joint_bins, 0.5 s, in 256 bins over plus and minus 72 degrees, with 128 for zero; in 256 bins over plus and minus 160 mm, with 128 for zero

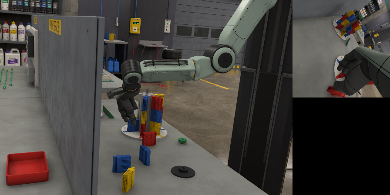R joints 41 22 64 -41 -96 72, 363 -419 123, -30 17 -94, -51 -86 1, 33, tips 20 30 149, 30 82 150, 8 82 150, -13 48 79. Torso joints 835. Base. Camera 1351 322 510, -81 -55 -23, -57 82 7

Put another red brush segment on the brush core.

130 109 150 128 128 124 74 128 128 128 128 128 128 128 128 128 128 128 128 128 128 128 128
